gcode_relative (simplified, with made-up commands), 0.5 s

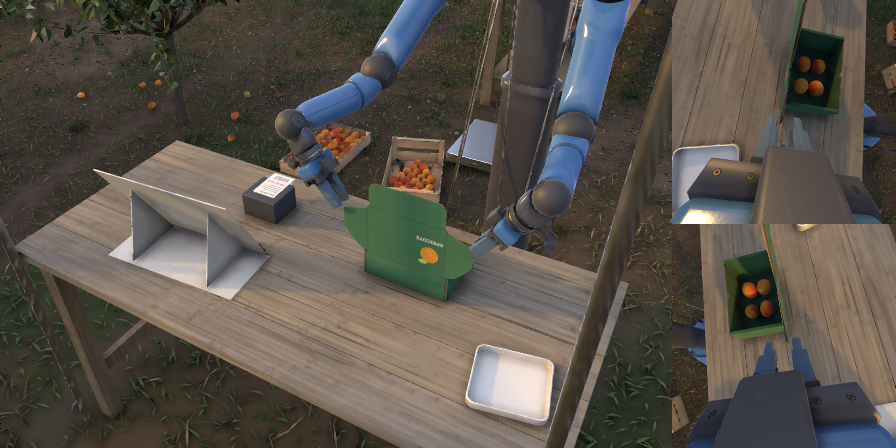R 653 -174 213, -6 59 -81, 100 8 -1, 24. L 621 197 213, 5 -59 -81, -100 -8 0, 20. Base. Camera 1661 604 1120, -62 -49 -61, -60 80 -3

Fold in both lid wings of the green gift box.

T1 G91 G1 X-0.7 Y27.2 Z-24.0 A-0.1 B-0.6 C0.0 S20.2
T2 G91 G1 X2.3 Y-23.0 Z-24.8
